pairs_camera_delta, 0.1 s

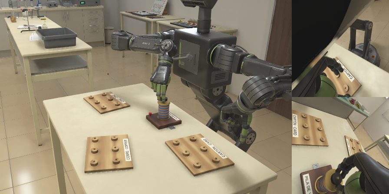R 77 1 1244, -1 92 39, -35 36 -87, 17, tips 8 32 123, 24 66 125, 6 61 124, -10 43 56, -22 42 51. L 299 119 924, -1 92 39, 13 39 -91, 55, tips 15 -12 124, 24 -81 125, 7 -82 126, -9 -40 66, -21 -39 59. Base. Camera 605, 0 -92 -39

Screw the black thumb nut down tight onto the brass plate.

R: position x=+5 y=-1 z=-1 rotation rx=+0.1 ry=-0.1 rz=-0.4 grip=+4 thumb thumb_x=+1 thumb_y=-3 thumb_z=+0 index index_x=+1 index_y=+3 index_z=+0 middle middle_x=+0 middle_y=+3 middle_z=+0 ring ring_x=+0 ring_y=+0 ring_z=+0 little little_x=+1 little_y=+0 little_z=+1 | L: position x=+1 y=+0 z=+0 grip=+1 thumb thumb_x=+0 thumb_y=+1 thumb_z=+0 middle middle_x=+0 middle_y=+0 middle_z=+0 ring ring_x=+0 ring_y=+0 ring_z=-1 little little_x=-1 little_y=+0 little_z=+0 | base forward=+0 left=+0 turn_left=+0.0
